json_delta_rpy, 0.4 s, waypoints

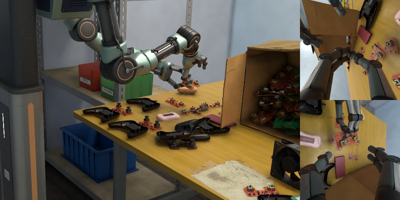R 569 -166 188, 55 36 -76, 80 6 60, 89, tips 0 -54 146, 12 51 147, -12 52 147. L 599 -94 134, 32 -91 -27, -13 24 -96, 0, tips 0 8 145, 12 -7 146, -12 -7 146. Camera -679 -1439 654, 59 74 -31, 79 -62 4

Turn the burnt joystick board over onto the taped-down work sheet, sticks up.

{"right": {"position": {"x": -0.3, "y": 0.0, "z": 0.1}, "grip": 0.73, "thumb": {"thumb_x": 0.0, "thumb_y": -0.8, "thumb_z": 0.0}, "index": {"index_x": 0.0, "index_y": 2.7, "index_z": 0.0}, "middle": {"middle_x": 0.0, "middle_y": 1.8, "middle_z": 0.0}}, "left": {"position": {"x": 0.0, "y": 0.2, "z": -0.6}, "rotation": {"roll": 17.3, "pitch": -32.3, "yaw": -15.8}, "thumb": {"thumb_x": 0.0, "thumb_y": -13.1, "thumb_z": -6.4}, "index": {"index_x": 0.0, "index_y": 10.0, "index_z": -4.7}, "middle": {"middle_x": 0.0, "middle_y": 10.7, "middle_z": -4.5}}}
